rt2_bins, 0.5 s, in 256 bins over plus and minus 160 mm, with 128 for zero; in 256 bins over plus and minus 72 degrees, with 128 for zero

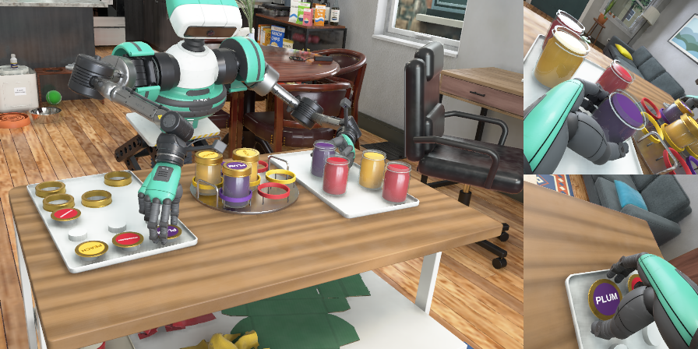R 702 -442 27, 1 -1 -100, 64 -77 1, 70, tips 15 4 125, 24 89 125, 6 89 125, -10 40 67, -22 39 60. L 618 109 57, -9 -97 -25, -100 10 0, 59, tips 16 -11 124, 21 -84 125, 4 -85 125, -12 -85 121, -27 -81 109. Base. Camera 1612 -965 580, -71 60 -37, 63 77 6

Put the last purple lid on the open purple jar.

0 128 128 128 128 128 128 101 128 131 128 128 125 128 128 125 128 128 128 126 129 128 126 128 128 128 128 128 128 140 128 128 128 128 128 128 128 128 128 128 128 128 128 128 128 128 128 128
